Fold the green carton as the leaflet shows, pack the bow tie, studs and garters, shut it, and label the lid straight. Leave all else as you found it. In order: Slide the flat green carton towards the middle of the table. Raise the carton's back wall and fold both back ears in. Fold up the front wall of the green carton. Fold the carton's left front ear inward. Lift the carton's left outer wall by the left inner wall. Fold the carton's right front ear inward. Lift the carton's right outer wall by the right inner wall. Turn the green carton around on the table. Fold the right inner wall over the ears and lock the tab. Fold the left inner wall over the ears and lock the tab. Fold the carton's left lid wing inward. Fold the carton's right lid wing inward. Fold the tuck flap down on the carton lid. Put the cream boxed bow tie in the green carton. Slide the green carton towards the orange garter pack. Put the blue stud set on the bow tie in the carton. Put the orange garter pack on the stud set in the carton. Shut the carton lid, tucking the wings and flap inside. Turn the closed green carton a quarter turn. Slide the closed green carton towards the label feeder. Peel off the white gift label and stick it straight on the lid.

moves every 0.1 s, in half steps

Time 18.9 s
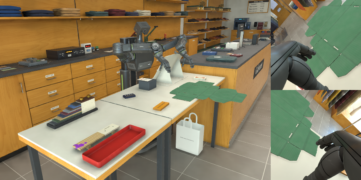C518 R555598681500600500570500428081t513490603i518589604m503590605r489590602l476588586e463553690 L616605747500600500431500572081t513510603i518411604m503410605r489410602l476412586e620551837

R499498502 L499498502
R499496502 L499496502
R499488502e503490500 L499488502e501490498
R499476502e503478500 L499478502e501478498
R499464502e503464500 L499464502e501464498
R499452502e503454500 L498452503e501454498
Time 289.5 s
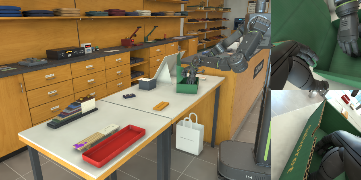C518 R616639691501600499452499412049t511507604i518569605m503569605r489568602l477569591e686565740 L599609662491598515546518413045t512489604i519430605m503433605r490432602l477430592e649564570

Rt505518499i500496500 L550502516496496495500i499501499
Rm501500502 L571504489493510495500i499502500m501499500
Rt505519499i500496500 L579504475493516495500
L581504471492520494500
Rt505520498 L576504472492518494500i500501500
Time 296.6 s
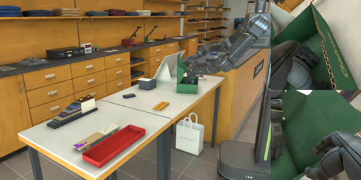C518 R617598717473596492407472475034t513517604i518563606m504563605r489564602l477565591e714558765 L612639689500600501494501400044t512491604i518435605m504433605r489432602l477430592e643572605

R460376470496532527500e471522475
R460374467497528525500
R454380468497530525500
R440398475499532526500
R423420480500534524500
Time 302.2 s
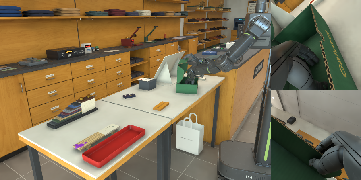C518 R601583708407533514468406504000t513536603i517545603m504545604r490544602l477543591e718584730 L612639688500600501494501400044t511490604i517434605m504433605r489432602l477430592e643572605

hold
Rt503526486i500489495m500489494r501494497
R498512499t501510496i501496498m500496498r500498499
R504514498t500499500i501500500m500501500r500501500l501500500
R507514497i500502500r500502500l500501500
R508514496t500499499i500502500m500502500r500502500l500502500
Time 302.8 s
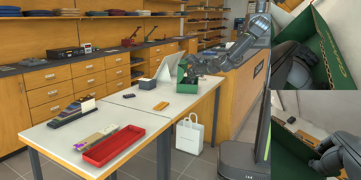C518 R602583708407533514467406505001t513534603i517547603m504547604r490546602l477544591e718585730 L612639688500600501494501400044t511490604i517434605m504433605r489432602l477430592e643572605

R509512494t500498500i500502500m500502500r500502500l500501499
R509512494t500492500i500506500m500505500r500505500l500508500
R510512492t500486501i500515501m500513500r500511499l500517500
R512512494t500482502i501523501m499515500r500517499l502524499
R512512494t500480501i501529499m499520499r500521498l503528497
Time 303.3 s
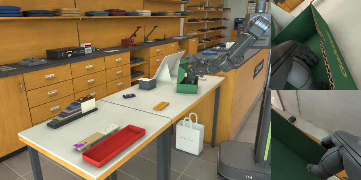C518 R604585707407533513467406505027t513522604i517563605m504560605r489559602l477560592e720585730 L612639688500600501494501400044t511490604i518434605m504433605r489432602l477430592e643572605

R511510495i501518500m499521498r501517498l501515499
R508510496t500491500i500504500m499512499l500506500
R507510497500500497500i500493501m500501501r500502501l499501501
R506512499i500492501m500494502r499498501
R504514501500500497500r499497501l500497501
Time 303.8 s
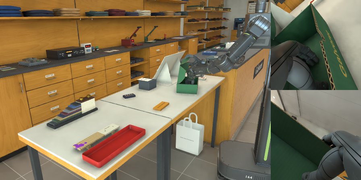C518 R606586706407534513466406505055t513507604i518574605m503575605r490574602l477579590e722585730 L612639688500600501494501400044t511490604i518434605m504433605r489432602l477430592e643572605

R503514500
R503514500500500497500i500499500l500495501
R503512500l500497501
R503512500500500497500l500497501
R503512500
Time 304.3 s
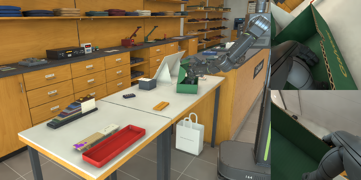C518 R607588706407535513465406505053t513507604i518572605m503572605r489573602l477575591e723585730 L612639688500600501494501400044t511490604i518434605m504433605r489432602l477430592e643572605

R503514500500500497500
R503520500498500496500i500498500
R502526501499500494500
R499536502497500490500m500497499r500499500
R495546504496500488500i500495500r500498501
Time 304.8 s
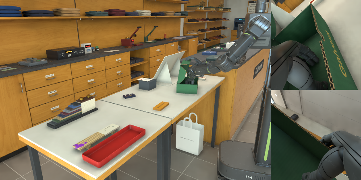C518 R608591705408537513463407505056t513507604i518575605m503575605r489574602l477573592e724585730 L612639688500600501494501400044t511490604i518434605m504433605r489432602l477430592e643572605

R487552505497500483500i500494500m500494499l500501500
R478554507497500480500i500493501r501497501
R469550510496500478500m500491500r501496500
R468544511496500475500i500495500m500489500
R495524504497500476500
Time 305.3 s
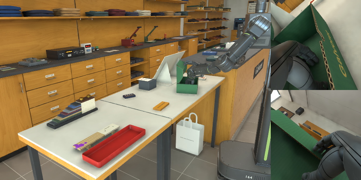C518 R606600706412547513454412507053t513507604i518570606m503575605r490572602l477574592e722586728 L612639688500600501494501400044t511490604i517434605m504433605r489432602l477430592e643572605

R530506492496500478500i500501500m500492500r499500500
R559494483497500480500i500503500m500494500r499501500
R571488479497500483500i500504500
R575486477497500483500m500503500
R571486476497500483500m500505500r500499500
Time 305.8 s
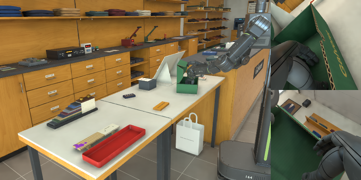C518 R615601704421560512441420509049t513507604i518571605m503566605r489572602l477574592e732587726 L612639688500600501494501400044t511490604i518434605m504433605r489432602l477430592e643572605

R551488482m500506500
hold
R510498497
hold
hold
